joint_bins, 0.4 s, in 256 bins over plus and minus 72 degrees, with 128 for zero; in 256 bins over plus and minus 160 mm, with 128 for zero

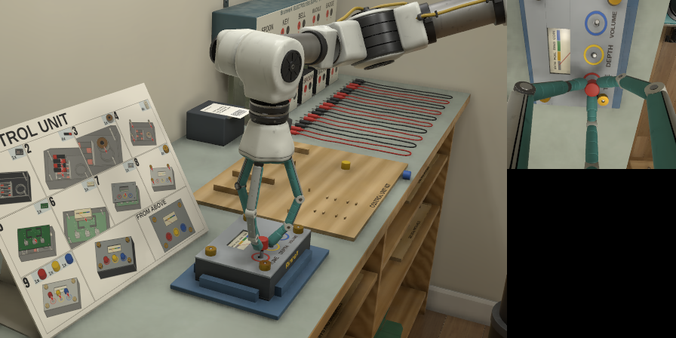R joints 68 -10 -79 69 -117 95 102, 428 246 87, 0 0 -100, -89 45 0, 15, tips 0 -13 199, 13 7 199, -12 8 199. Torso joints 457. Base. Camera 45 1179 616, 37 -85 -37, -91 -41 5

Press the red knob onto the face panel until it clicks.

128 128 128 128 128 128 128 1 128 128 128 127 128 127 127 127 129 128 128 128 128
